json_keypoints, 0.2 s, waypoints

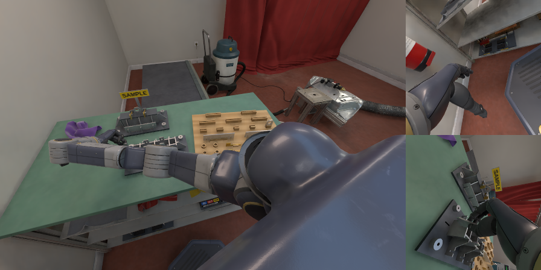R 640 -87 972, -20 -51 -84, 89 -46 7, 0, tips 14 40 124, 23 54 125, 5 53 126, -10 43 55, -22 42 51. L 92 272 522, 0 0 -100, -100 0 0, 96, tips 15 12 123, 21 -106 124, 4 -106 125, -13 -107 122, -28 -104 102. Base. Head -45 48. Camera 89 -53 1512, 47 -47 -74, -70 -71 0
{"right": {"points": [663.9, -26.0, 1072.4, 631.4, -82.0, 970.9, 649.1, -91.2, 972.2], "thumb": [14.1, 39.9, 124.5], "index": [22.8, 53.5, 125.3], "middle": [5.2, 53.1, 125.6], "ring": [-10.1, 43.4, 55.5], "little": [-22.1, 42.0, 51.0]}, "left": {"points": [91.7, 272.1, 642.2, 33.6, 271.8, 522.2, 149.6, 271.8, 522.1], "thumb": [15.0, 12.0, 123.1], "index": [21.1, -105.7, 124.2], "middle": [4.0, -106.2, 125.3], "ring": [-12.5, -106.9, 121.5], "little": [-28.2, -104.4, 102.2]}, "base": [0.0, 0.0, 0.000], "head": [-0.781, 0.836]}

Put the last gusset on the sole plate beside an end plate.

{"right": {"points": [663.6, -26.5, 1039.0, 631.6, -82.7, 937.4, 649.4, -91.8, 938.8], "thumb": [14.4, 61.0, 115.5], "index": [20.8, 42.9, 121.2], "middle": [4.8, 41.7, 119.8], "ring": [-10.2, 43.7, 55.2], "little": [-21.7, 42.0, 51.1]}, "left": {"points": [91.6, 271.6, 642.4, 33.6, 271.4, 522.4, 149.6, 271.4, 522.4]}}
